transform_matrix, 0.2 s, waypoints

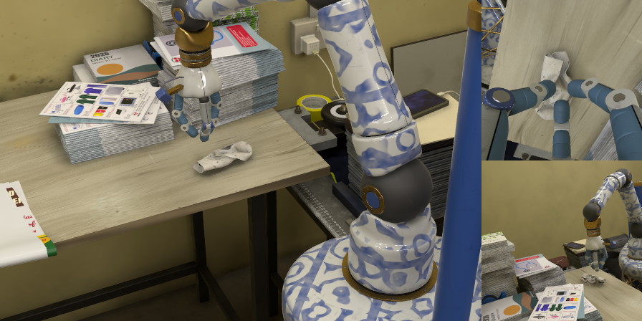R 477 -172 850, -1 0 -100, 64 -77 -1, 15, tips 0 -16 146, 14 8 147, -14 8 147. Camera -121 1049 1648, 33 -77 -54, -93 -37 -4
matrix: 0.768 0.640 -0.009 0.477 0.640 -0.768 0.004 -0.172 -0.005 -0.008 -1.000 0.850; gripper: 0.015; thumb: 0.000 -0.016 0.146; index: 0.014 0.008 0.147; middle: -0.014 0.008 0.147

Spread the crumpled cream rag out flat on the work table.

matrix: 0.415 0.910 -0.008 0.461 0.910 -0.415 -0.001 -0.193 -0.004 -0.007 -1.000 0.836; thumb: 0.000 -0.016 0.147; index: 0.013 0.008 0.146; middle: -0.013 0.007 0.146
